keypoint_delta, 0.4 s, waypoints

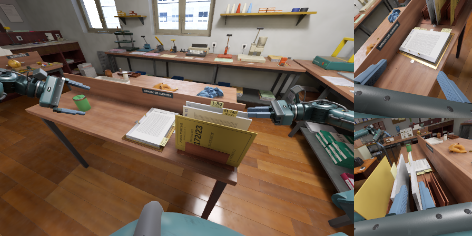R 311 296 416, -90 26 35, 36 0 93, 26. L -402 262 460, 69 58 44, 5 56 -83, 110. Base. Head -10 38. Camera 506, 0 62 79, 100 0 0

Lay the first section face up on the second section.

R496582502500501501500501501 L500500500 B500500500
